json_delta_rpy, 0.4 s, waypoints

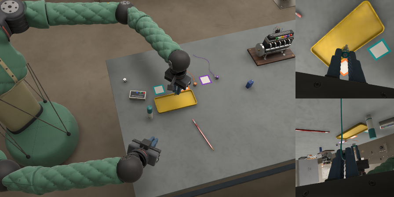R 980 165 159, -13 80 -59, -98 -19 -4, 5. L 901 452 97, 2 0 -100, -100 2 -2, 14. Camera 1230 -155 1108, -34 41 -84, 80 60 -3

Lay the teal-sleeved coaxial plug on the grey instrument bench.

{"right": {"position": {"x": -34.3, "y": 22.7, "z": -75.6}, "rotation": {"roll": -9.8, "pitch": -0.3, "yaw": 11.0}, "grip": 0.00}, "left": {"position": {"x": -0.1, "y": 0.7, "z": -34.4}, "rotation": {"roll": 0.0, "pitch": 0.3, "yaw": -0.2}, "grip": 0.00}}
